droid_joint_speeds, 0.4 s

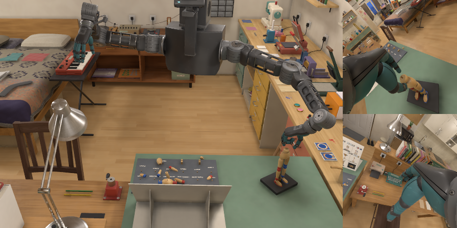R joints 107 79 -67 103 -93 94 -156, 478 -434 610, 0 0 -100, 100 0 0, 96, tips 15 -12 123, 21 106 124, 4 106 125, -13 107 122. L joints 73 71 -84 52 126 -99 -117, 448 583 253, -4 -3 -100, 12 99 -4, 20, tips 15 -22 124, 15 -72 125, 6 -43 74, -10 -40 66. Torso joints 763. Base. Camera 1794 386 1186, -82 -24 -52, -28 96 0

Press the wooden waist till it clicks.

[0.00, 0.00, 0.00, 0.01, 0.00, -0.01, 0.00, 0.00, 0.000, 0.000, 0.000, 0.000, 0.000, 0.000, 0.000, 0.000, 0.000, 0.000, 0.000, 0.000, 0.07, 0.01, -0.12, -0.15, 0.17, 0.04, 0.23, 0.79, 0.000, 0.000, 0.000, 0.000, 0.000, 0.000, 0.000, 0.000, 0.000, 0.000, 0.000, 0.000, 0.002, 0.000, 0.000, 0.000]
